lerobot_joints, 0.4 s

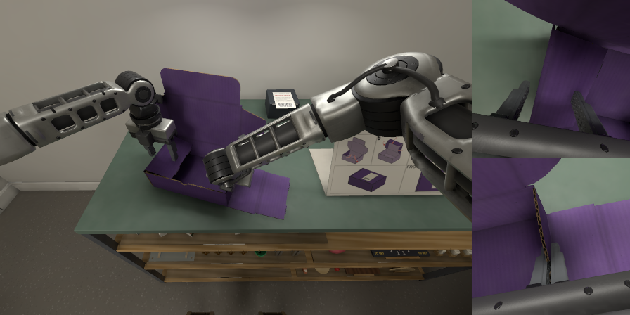R joints 88 0 -125 91 -124 69 -58, 462 1 23, 49 -14 -86, -27 -96 0, 2. L joints 69 39 -77 83 74 -87 27, 505 217 81, 1 0 -100, -25 -97 0, 64. Torso joints 434. Base. Head 0 49. Camera 117 0 504, 66 0 -75, 0 -100 0
{"right_j1.pos": 88.1, "right_j2.pos": 0.3, "right_j3.pos": -124.5, "right_j4.pos": 90.5, "right_j5.pos": -124.1, "right_j6.pos": 68.9, "right_j7.pos": -57.7, "right_grip.pos": 2, "left_j1.pos": 69.5, "left_j2.pos": 39.4, "left_j3.pos": -77.2, "left_j4.pos": 82.9, "left_j5.pos": 74.4, "left_j6.pos": -87.2, "left_j7.pos": 27.4, "left_grip.pos": 58, "t1.pos": 433.7, "forward.pos": 0.0, "left.pos": 0.0, "turn_left.pos": 0.0, "pan.pos": 0.0, "tilt.pos": 48.6}

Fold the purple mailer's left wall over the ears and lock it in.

{"right_j1.pos": 86.9, "right_j2.pos": -0.3, "right_j3.pos": -125.3, "right_j4.pos": 89.4, "right_j5.pos": -125.3, "right_j6.pos": 67.9, "right_j7.pos": -57.8, "right_grip.pos": 0, "left_j1.pos": 63.0, "left_j2.pos": 43.7, "left_j3.pos": -80.9, "left_j4.pos": 89.2, "left_j5.pos": 60.8, "left_j6.pos": -71.6, "left_j7.pos": 33.0, "left_grip.pos": 36, "t1.pos": 434.6, "forward.pos": 0.0, "left.pos": 0.0, "turn_left.pos": 0.0, "pan.pos": 0.2, "tilt.pos": 48.6}
